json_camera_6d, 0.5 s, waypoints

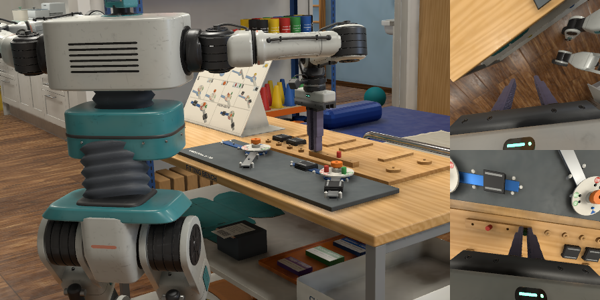R 263 -11 1990, 5 97 25, -55 -18 82, 12. L -385 -145 2150, 4 97 24, 15 23 -96, 50. Base. Camera 522, -4 -97 -24
{"right": {"position": [0.263, -0.011, 1.990], "rotation": [-0.836, 0.173, -0.521, -0.547, -0.181, 0.817], "gripper": 0.012}, "left": {"position": [-0.385, -0.145, 2.150], "rotation": [0.988, -0.076, 0.133, 0.147, 0.232, -0.962], "gripper": 0.050}, "base": [0.000, 0.000, 0.000]}

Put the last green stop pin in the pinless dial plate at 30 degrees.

{"right": {"position": [0.262, -0.040, 1.983], "rotation": [-0.836, 0.165, -0.523, -0.547, -0.180, 0.818], "gripper": 0.000}, "left": {"position": [-0.386, -0.145, 2.151], "rotation": [0.988, -0.079, 0.133, 0.148, 0.233, -0.961], "gripper": 0.050}, "base": [0.000, 0.000, 0.000]}
